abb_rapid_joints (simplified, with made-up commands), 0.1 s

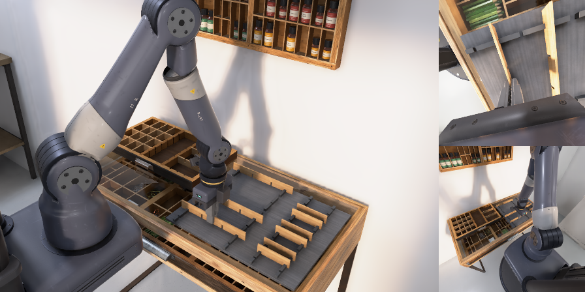R joints 24 45 112 0 22 -114, 369 -139 27, 0 0 -100, 100 0 0, 3. Torso joints 506. Base. Camera -343 -670 780, 70 50 -51, 60 -80 3
MoveAbsJ [24.3,45.2,112.4,0.4,22.3,-114.5], v10, fine, tool0;
g_MoveTo 3.1;
Set_torso [505.7];
Set_base [0.0,0.0,0.0];

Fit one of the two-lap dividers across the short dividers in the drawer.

MoveAbsJ [24.3,44.7,112.4,0.3,22.7,-114.5], v20, fine, tool0;
g_MoveTo 0.1;
